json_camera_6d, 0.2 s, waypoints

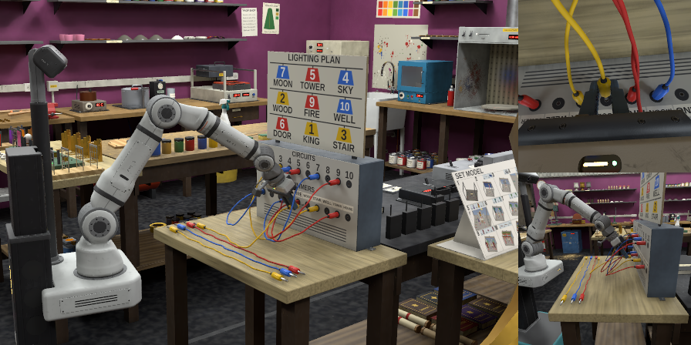R 115 115 2318, 44 72 53, -62 -17 76, 16. Base. Camera 1587, 0 -98 -22
{"arm": {"position": [0.115, 0.115, 2.318], "rotation": [-0.644, 0.667, -0.374, -0.623, -0.175, 0.762], "gripper": 0.016}, "base": [0.000, 0.000, 0.000]}

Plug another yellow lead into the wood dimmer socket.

{"arm": {"position": [0.126, 0.118, 2.326], "rotation": [-0.647, 0.666, -0.371, -0.619, -0.176, 0.765], "gripper": 0.000}, "base": [0.000, 0.000, 0.000]}
